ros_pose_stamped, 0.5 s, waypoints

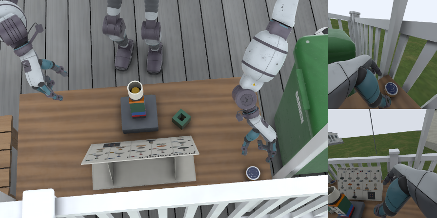R 694 -114 340, -3 59 -81, 100 5 0, 48, tips 21 11 154, 21 105 155, 9 54 92. L 779 641 86, 62 -10 -78, -16 -99 0, 49, tips 21 -11 153, 21 -106 155, 8 -54 93. Camera 1290 356 1804, -35 -6 -93, -14 99 -1
right_pose: {position: {x: 0.6938, y: -0.1141, z: 0.3398}, orientation: {x: -0.654, y: -0.690, z: -0.213, w: 0.226}}
right_gripper: {position: 0.0480}
right_thumb: {thumb_x: 0.0213, thumb_y: 0.0111, thumb_z: 0.1537}
right_index: {index_x: 0.0215, index_y: 0.1050, index_z: 0.1548}
right_middle: {middle_x: 0.0089, middle_y: 0.0540, middle_z: 0.0924}
left_pose: {position: {x: 0.7789, y: 0.6414, z: 0.0863}, orientation: {x: 0.939, y: -0.079, z: 0.334, w: 0.025}}
left_gripper: {position: 0.0488}
left_thumb: {thumb_x: 0.0215, thumb_y: -0.0107, thumb_z: 0.1533}
left_index: {index_x: 0.0214, index_y: -0.1056, index_z: 0.1546}
left_middle: {middle_x: 0.0083, middle_y: -0.0544, middle_z: 0.0929}

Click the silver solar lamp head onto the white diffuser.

right_pose: {position: {x: 0.6934, y: -0.1137, z: 0.3398}, orientation: {x: -0.654, y: -0.690, z: -0.214, w: 0.227}}
right_gripper: {position: 0.0482}
right_thumb: {thumb_x: 0.0212, thumb_y: 0.0108, thumb_z: 0.1537}
right_index: {index_x: 0.0215, index_y: 0.1052, index_z: 0.1548}
right_middle: {middle_x: 0.0089, middle_y: 0.0542, middle_z: 0.0921}
left_pose: {position: {x: 0.8193, y: 0.6392, z: 0.0368}, orientation: {x: 0.939, y: -0.060, z: 0.340, w: 0.014}}
left_thumb: {thumb_x: 0.0215, thumb_y: -0.0116, thumb_z: 0.1533}
left_index: {index_x: 0.0214, index_y: -0.1053, index_z: 0.1546}
left_middle: {middle_x: 0.0088, middle_y: -0.0544, middle_z: 0.0929}
